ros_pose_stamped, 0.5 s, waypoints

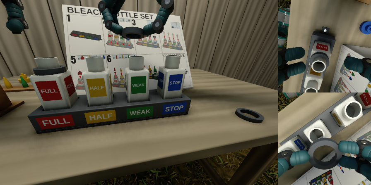R 417 11 167, -16 9 -98, 36 93 2, 37, tips 0 -28 129, 12 25 130, -12 26 131. L 360 202 172, -1 -1 -100, 92 38 -1, 52, tips 0 35 132, 12 -34 133, -12 -34 133. Base. Head 0 25. Camera 188 0 147, 91 0 -42, 0 -100 0
right_pose: {position: {x: 0.4170, y: 0.0115, z: 0.1668}, orientation: {x: -0.180, y: -0.979, z: -0.027, w: 0.088}}
right_gripper: {position: 0.0366}
right_thumb: {thumb_x: 0.0000, thumb_y: -0.0280, thumb_z: 0.1290}
right_index: {index_x: 0.0115, index_y: 0.0253, index_z: 0.1304}
right_middle: {middle_x: -0.0115, middle_y: 0.0261, middle_z: 0.1306}
left_pose: {position: {x: 0.3596, y: 0.2021, z: 0.1723}, orientation: {x: 0.555, y: 0.832, z: -0.007, w: 0.000}}
left_gripper: {position: 0.0521}
left_thumb: {thumb_x: 0.0000, thumb_y: 0.0353, thumb_z: 0.1321}
left_index: {index_x: 0.0115, index_y: -0.0340, index_z: 0.1334}
left_middle: {middle_x: -0.0115, middle_y: -0.0337, middle_z: 0.1330}
base: {forward: 0.0000, left: 0.0000, turn_left: 0.000}
head: {pan: -0.001, tilt: 0.428}

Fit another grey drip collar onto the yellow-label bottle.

right_pose: {position: {x: 0.4171, y: 0.0115, z: 0.1668}, orientation: {x: -0.180, y: -0.979, z: -0.027, w: 0.088}}
right_gripper: {position: 0.0221}
right_thumb: {thumb_x: 0.0000, thumb_y: -0.0228, thumb_z: 0.1276}
right_index: {index_x: 0.0115, index_y: 0.0210, index_z: 0.1290}
right_middle: {middle_x: -0.0115, middle_y: 0.0204, middle_z: 0.1287}
left_pose: {position: {x: 0.3596, y: 0.2019, z: 0.1721}, orientation: {x: 0.555, y: 0.832, z: -0.007, w: 0.001}}
left_gripper: {position: 0.0523}
left_thumb: {thumb_x: 0.0000, thumb_y: 0.0361, thumb_z: 0.1323}
left_index: {index_x: 0.0115, index_y: -0.0342, index_z: 0.1337}
left_middle: {middle_x: -0.0115, middle_y: -0.0334, middle_z: 0.1332}
base: {forward: -0.0242, left: 0.0784, turn_left: -0.187}
